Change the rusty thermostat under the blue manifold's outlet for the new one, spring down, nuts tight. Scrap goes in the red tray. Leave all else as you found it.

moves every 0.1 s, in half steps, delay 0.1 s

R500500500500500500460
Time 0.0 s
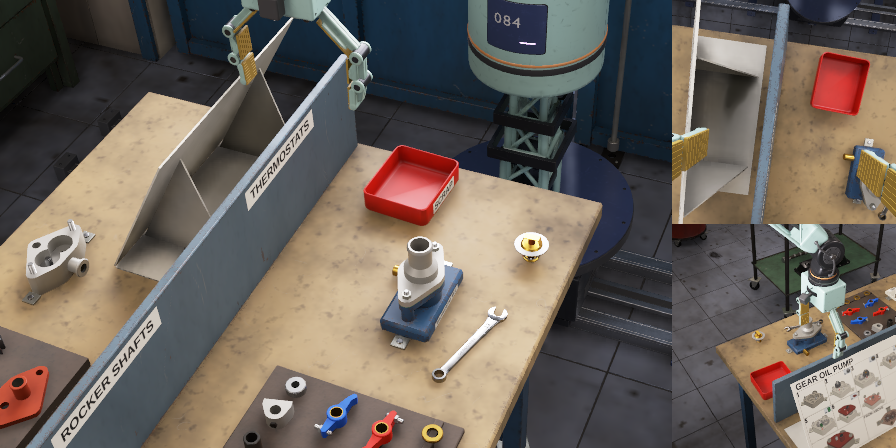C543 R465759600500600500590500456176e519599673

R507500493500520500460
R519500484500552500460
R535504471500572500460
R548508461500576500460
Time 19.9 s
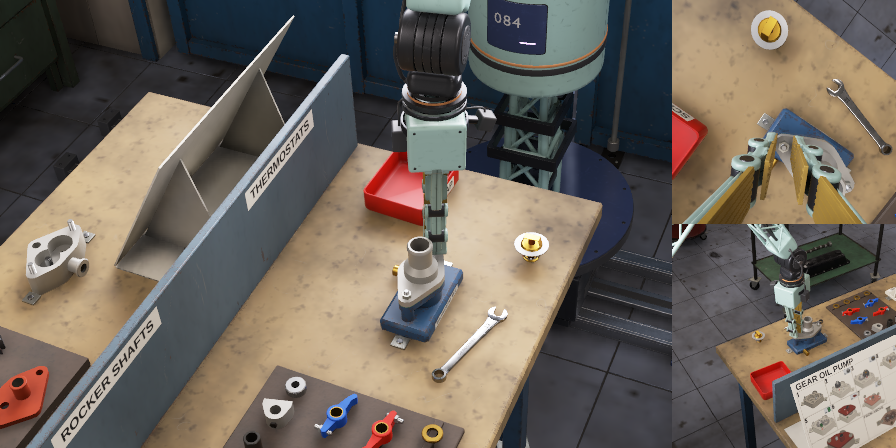C543 R513800559497600493493493400020e537623633

R498502499505582493500
R500502500505582493500
R498502499503584495500
R500500497505582496487
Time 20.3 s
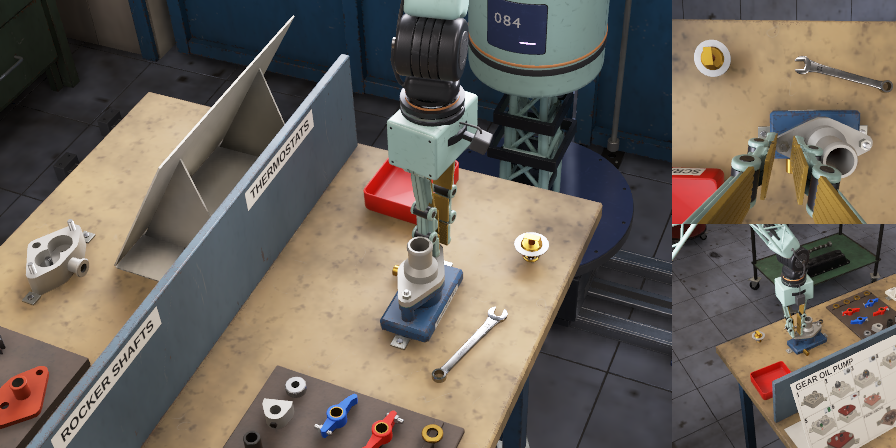C543 R512801558499600497437497422020e536625632

R501500498504556498500
R500502500501524498500
hold
R500500500500496500500
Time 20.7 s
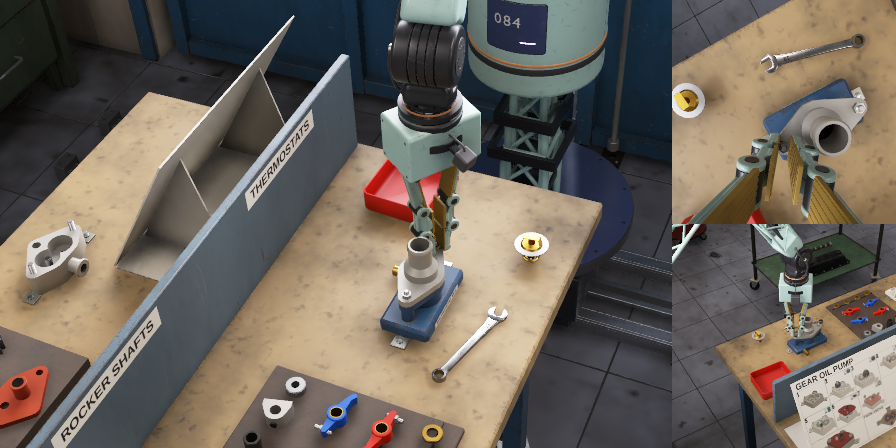C543 R512801558500600500412500453012e536626631

R500500500500472500500
R500500500500440500500
R500500500500422500500
R500500500502416501500
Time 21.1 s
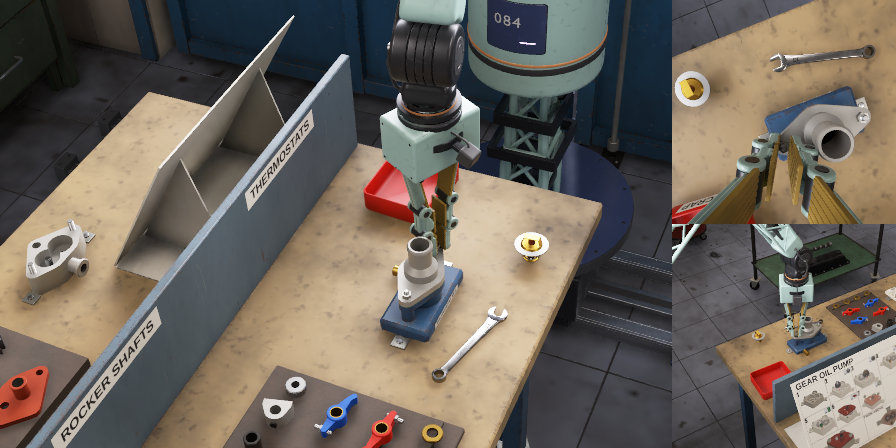C543 R512801558500600499423500437012e536626631

R500500500500414500500
R500500500500414500500
R500500500500414500500
R500500500502414501500
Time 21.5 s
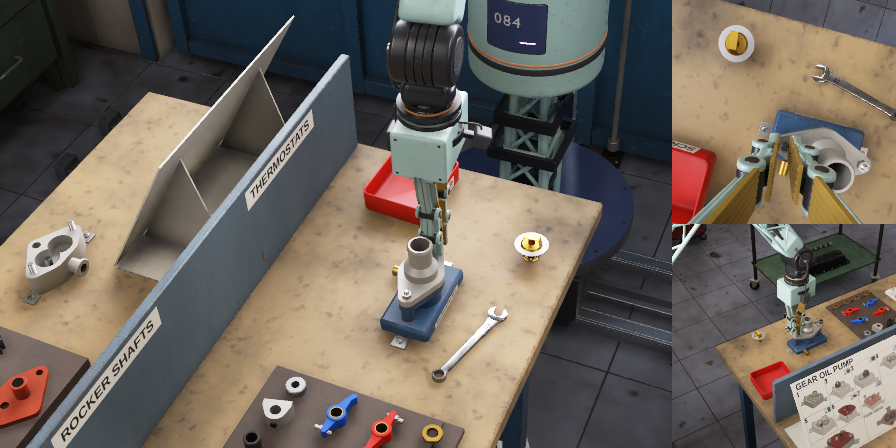C543 R512801558501600500474500404012e536626631

R498500499500414500500
R500500500500414500500
R500500500500414500500
R500500500499414502500
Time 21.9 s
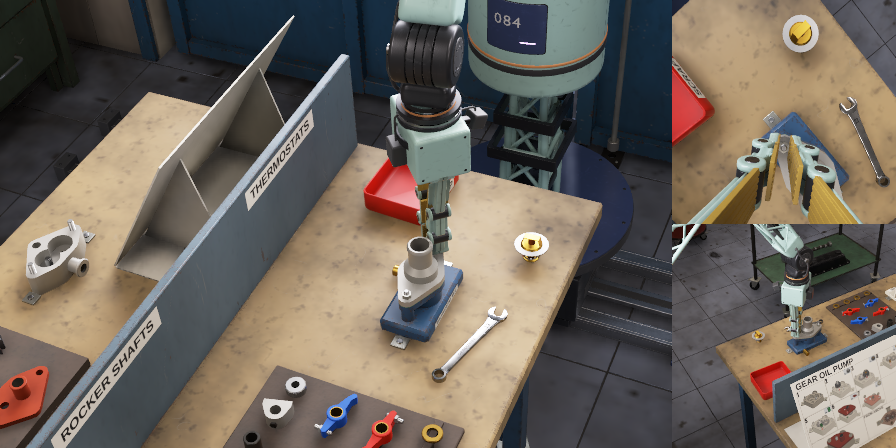C543 R512801558501600500535500406012e536626631

R498500499500414500500
R498500499500414500500
R498500499500414500500
R500500500499414502500
